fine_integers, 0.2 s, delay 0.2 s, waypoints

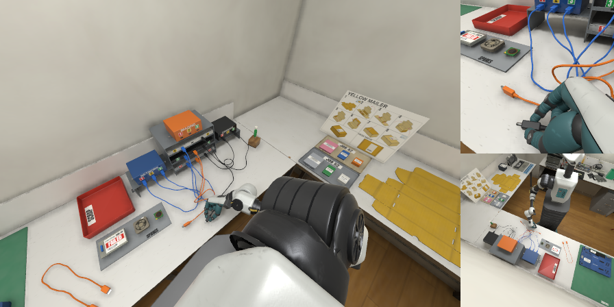R 276 -193 37, -3 62 -78, 100 2 -2, 1, tips 16 35 124, 16 58 125, 7 45 64, -10 42 57, -22 42 52. Base. Head -50 48. Camera 40 -65 748, 43 -51 -75, -77 -64 0
27581,-19272,3736,-18083,-18393,-6138,122,1615,3508,12390,1638,5784,12544,683,4475,6389,-1036,4194,5683,-2184,4188,5179,0,0,0,-8711,8385

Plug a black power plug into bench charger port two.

28748,-22211,8736,-20999,-16157,-6268,0,1722,5022,11843,1855,4237,11899,681,4468,6330,-1013,4262,5624,-2179,4177,5091,-7,-65,5,-8682,8387
